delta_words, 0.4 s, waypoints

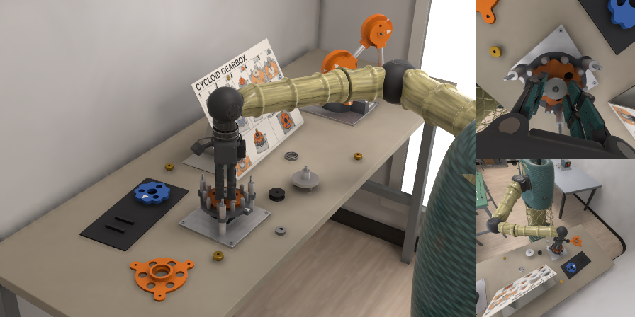R -22 936 1423, 0 100 0, -3 0 100, 38. Base. Camera 1888, 1 51 86, 100 -1 0

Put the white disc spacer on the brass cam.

R right 1 down 1 tipaway 0 close 10 B500500500
